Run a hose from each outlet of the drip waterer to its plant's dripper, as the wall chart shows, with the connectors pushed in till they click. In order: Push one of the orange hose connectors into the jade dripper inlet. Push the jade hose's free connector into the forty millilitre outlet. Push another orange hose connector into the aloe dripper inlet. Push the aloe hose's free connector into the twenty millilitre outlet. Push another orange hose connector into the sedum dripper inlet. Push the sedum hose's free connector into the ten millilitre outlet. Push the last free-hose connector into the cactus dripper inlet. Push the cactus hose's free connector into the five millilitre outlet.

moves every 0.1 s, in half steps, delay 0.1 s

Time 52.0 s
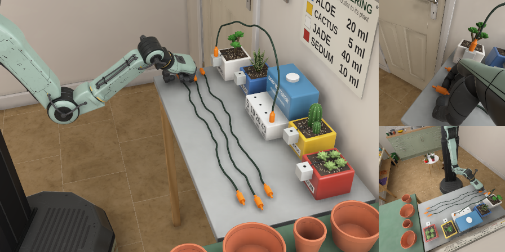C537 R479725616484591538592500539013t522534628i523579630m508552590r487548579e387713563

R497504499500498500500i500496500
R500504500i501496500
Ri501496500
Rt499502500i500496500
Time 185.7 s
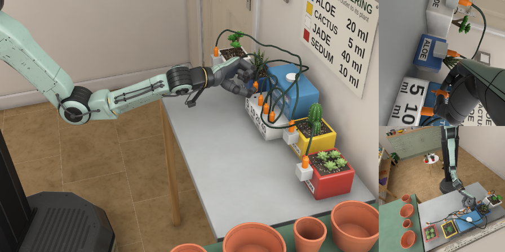C537 R545701560590535473536479591003t523538630i525566631m508554576r486551567e402706552

R500510500
R500510500
R500510500
R500510500
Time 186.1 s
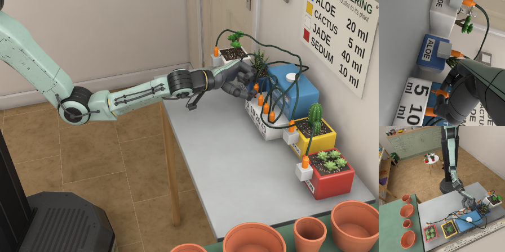C537 R546704560590534473536479591003t523538630i525566631m508554576r486551567e401706552

R500510500
R498510501
R498512501t502514494
R500512500500500500500t503516492i503487492
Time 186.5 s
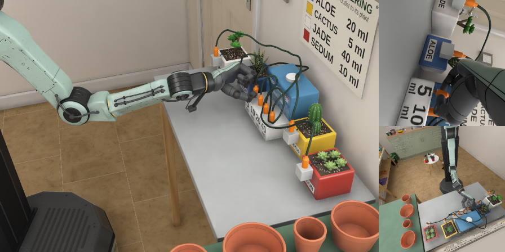C537 R545705560590534472536479591003t522538629i525567631m508554576r486551567e401706552

R500512500t503518491i503485490
R500514500t504520490i503483489
Rt503521489i501481487
Rt504523487i503479486
